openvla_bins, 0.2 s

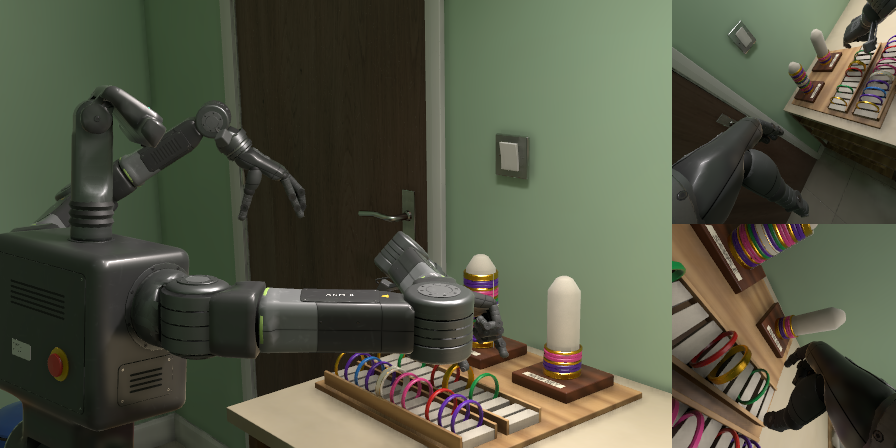R 251 226 1597, 33 92 -20, 81 -17 56, 51, tips 15 2 124, 15 92 126, 7 44 74, -10 40 66, -22 39 60. L -132 -22 1910, 4 98 22, -99 6 -9, 96, tips 15 12 123, 21 -106 124, 4 -106 125, -13 -107 122, -28 -104 102. Base. Camera 691, -3 -97 -22

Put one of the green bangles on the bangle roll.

127 136 130 121 128 125 137 128 128 128 128 128 128 128 128 128 128 128 128 128 128 128 128 128 128 128 128 128 255 128 128 128 128 128 128 128 128 128 128 128 128 128 128 128 128 128 128
